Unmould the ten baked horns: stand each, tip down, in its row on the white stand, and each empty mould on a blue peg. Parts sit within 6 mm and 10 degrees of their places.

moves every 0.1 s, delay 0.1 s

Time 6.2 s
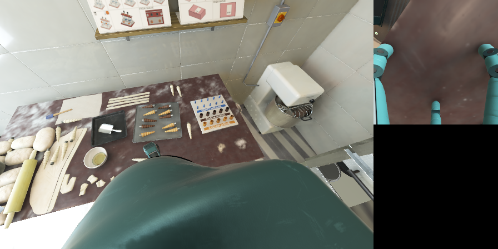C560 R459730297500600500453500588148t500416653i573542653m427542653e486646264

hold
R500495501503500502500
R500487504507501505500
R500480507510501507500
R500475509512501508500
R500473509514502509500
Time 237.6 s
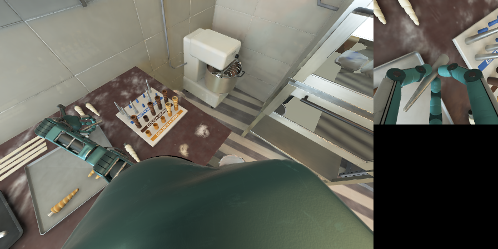C560 R371650344514584552598495480015t500484652i512507650m485509652e437615278

R519483548492510514500
R522482547492510514500
R525482545492510514500
R528481545492510514500
R532483543492509513500
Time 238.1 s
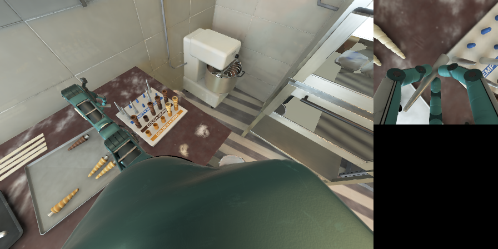C560 R382641369500593536591515461015t500484652i512507650m485509652e443609296

R535485541492509513500
R537489539492510513500
R540492537492510513500
R543494535492510513500
R546496532492510512500
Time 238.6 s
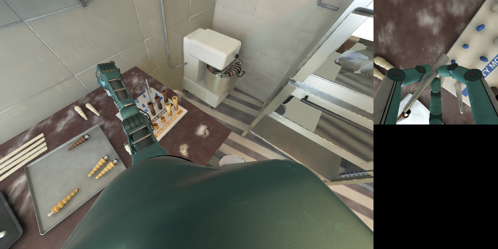C560 R401634390482596523577528443015t500484652i512507650m485509652e456604311

R547497529491510512500
R549498526491510512500
R551498524492510513500
R551499520492510513500
R550500517492510513500
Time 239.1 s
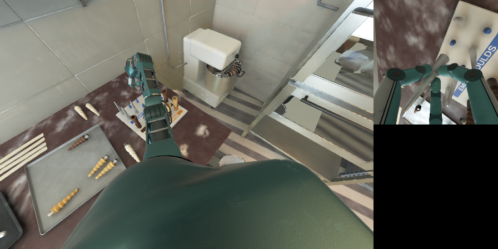C560 R427633404463592513557534425015t500484652i512507650m485509652e474601321

R547501514492510513500
R544503512491510513500
R536505509492508512500
R526505506494507510500
R514503503497504506500
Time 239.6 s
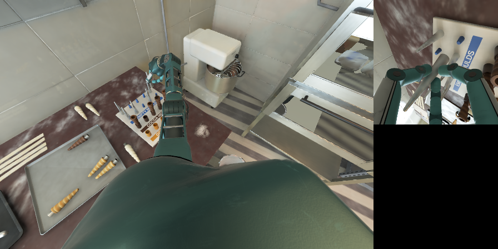C560 R449634410444583508535532412015t500484652i512507650m485509652e491600325

hold
R499500500500500500500
hold
hold
R500501500
R500505500e500505500
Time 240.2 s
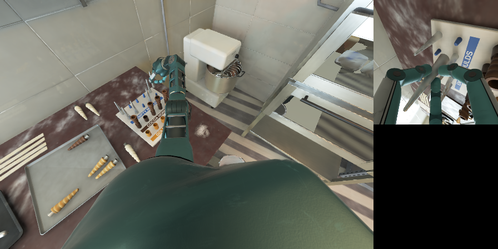C560 R451634411441581508532532411015t500484652i512507650m485509652e493600325

R500513500e500514500
R500520500e500521500
R500521500e500522500
R500517500e500518500
R500510500e500510500
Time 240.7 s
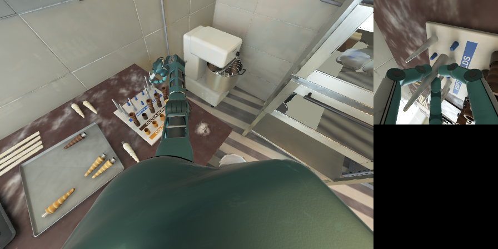C560 R451635411441581508532532411015t500484652i512507650m485509652e493600325

hold
hold
hold
hold
R500500499500499499500
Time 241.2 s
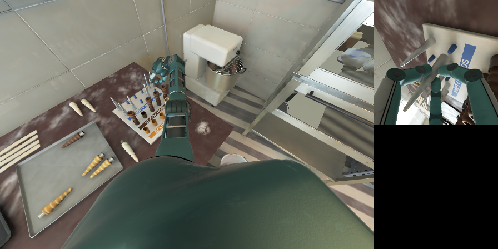C560 R451634411441581508532532411015t500484652i512507650m485509652e493599325

R499501499500498498500
R499508499
R500517499
R500523500
R500524501
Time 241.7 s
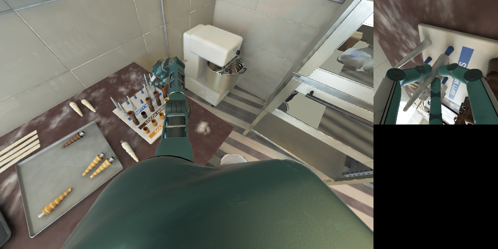C560 R451639411443582507534531411015t500484652i512507650m485509652e493599325

R500520500
R500514499
R500508499
R500503500
hold
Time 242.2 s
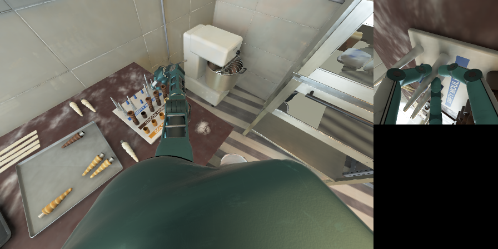C560 R451647410442582507534531411015t500483652i512507650m485509652e493599325

hold
Rm502498499
Rt500501500m501499500
Rt500499500m499500500
Rt500498500i501501500m499501500
Rt500498500i502501500m498501500
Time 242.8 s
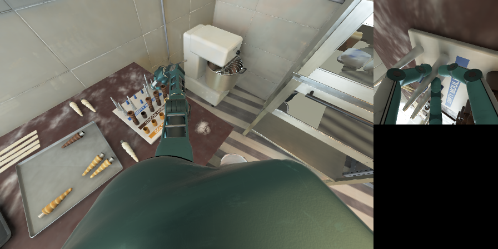C560 R451647411443582507534531411016t500483652i512507650m485509652e493599325

Rt500497500i503502500m498501500
Rt500495500i505503501m496502500
Ri506503501m496502500
Rt500497500i505503501
Ri504502501
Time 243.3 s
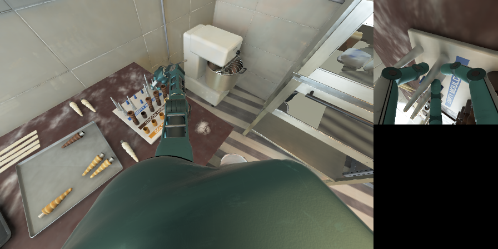C560 R451647410443582507534531411026t500477652i517510651m481511652e493599325

R501498500
R508491501
R516483502t500497500i503502501m497502500
R518473500501499499500t500491500i508505500m492504500
R514465498503498498500t500487500i512507500m488507500
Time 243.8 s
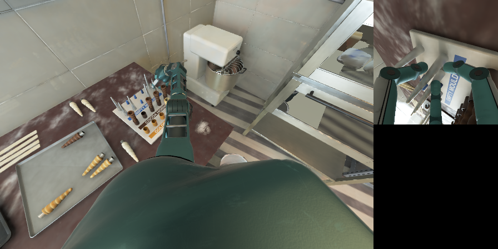C560 R454644411443582507534531411032t500475652i521512652m479512652e495599325

R503458499505495497500
R490454501507492496500
R476456500508490495500t500498500
R466463497508489496500
R457472493508489496500
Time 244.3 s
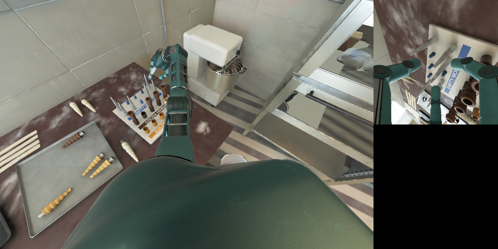C560 R453622411447584510545538419059t500462652i533519652m467519652e494595327

R452481491508489497500
R450491488507489497500
R449498486507490497500
R449503484506491498500
R450506483505491498500
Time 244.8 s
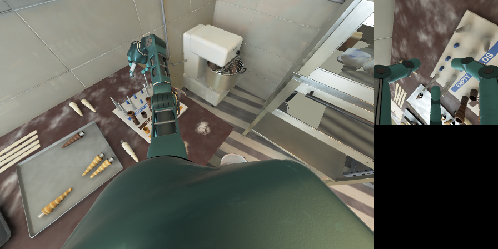C560 R428613406451586512563544436059t500462652i533519652m467519652e480593326

R451507481505490497500
R452508479505490497500
R453510477505490497500
R455512475504490497500
R457513471504489497500
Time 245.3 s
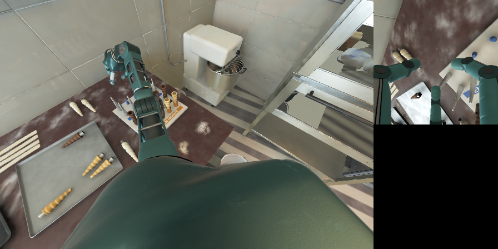C560 R400618394454588511576546455059t500462652i533519652m467519652e464594321

R459514469504488496500
R462516466504488496500
R465516464504488496500
R468518462503487496500
R469517461503486496500
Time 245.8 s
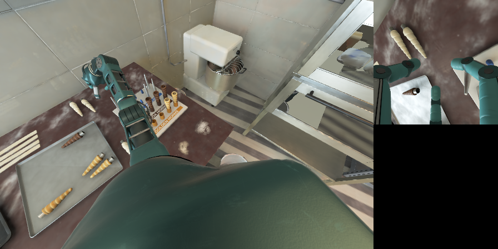C560 R381626378458590508587543474059t500462652i533519652m467519652e455597314

R470517460503486495500
R470517459504487495500
R472515458504487496500
R473513456504487496500
R474512456504487496500
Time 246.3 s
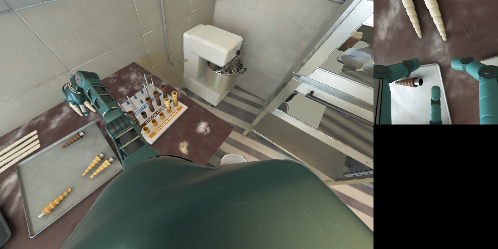C560 R363635354465594504594535502059t500462652i533519652m467519652e444601303

R475512455504487496500
R476512454505486496500
R478512456506486496500
R482512461505486496500
R487511470505488497500
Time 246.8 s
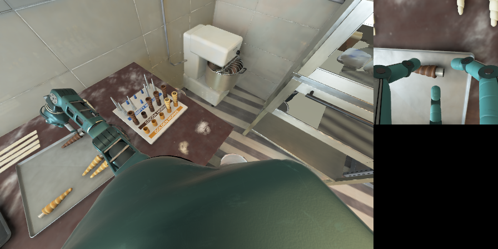C560 R352641332470595505593527526059t500462652i533519652m467519652e437603294

R493506484503493498500
R498502495
hold
hold
hold
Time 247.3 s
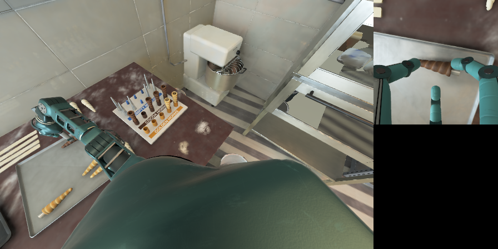C560 R348644324473596507590522537059t500462652i533519652m467519652e434602290

R500509501
R500519502
R500523503
R499521503
R499518502500501501500
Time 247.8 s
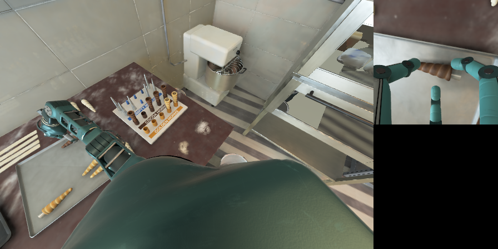C560 R348651325473596506590522537059t500462652i533519652m467519652e434602290

R499514501t500502500i498499500m502499500
R500509500500500500500t500505500i496498500m504498500
R500503499
R500501499t500504500i496498500m504498500
R501502499
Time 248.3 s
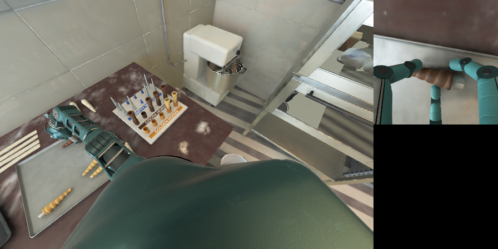C560 R348657325473596506590523537052t500466652i530517652m470517652e434602291

Rt500505499i493496498m507496498
Rt500509498i490494497m511494497
Rt500509498i490494497m510494497
Rt500507498i491495497m510494497
R500500500
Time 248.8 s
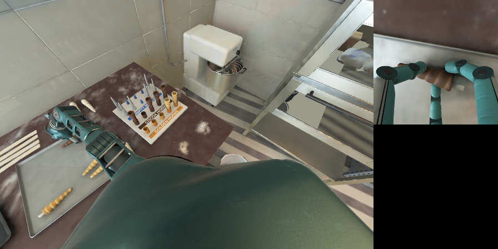C560 R348658325473596506590523537037t500474651i523513651m476514651e434603290

hold
Ri494497498m510494496
Ri494497498
Ri494497498
Ri494497498
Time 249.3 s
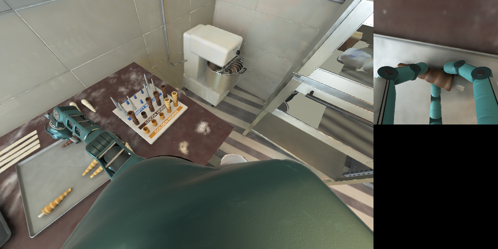C560 R348658325473596506590523537034t500475651i521512651m477513651e434603291

R500496500i494498498e500496500
R500489500i494498498e500489500
R500481500i494498498e500482500
R500474500t500501500i493498498e500480500
R500475500i493498498e500481500
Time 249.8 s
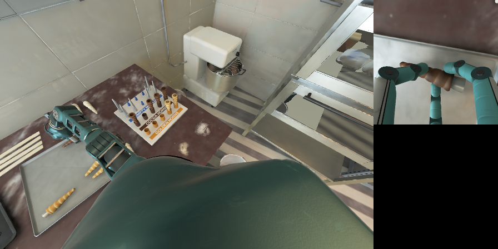C560 R348657325473596506590523537033t500477650i521512651m477513651e434604290

R500480500i493498498e500482500
R500482500i493498497e500482500
R500481500i493498497m510495496e501481500
R500480500i493499497m510495496e501481500
R501481500i493499498m510495496e500481500
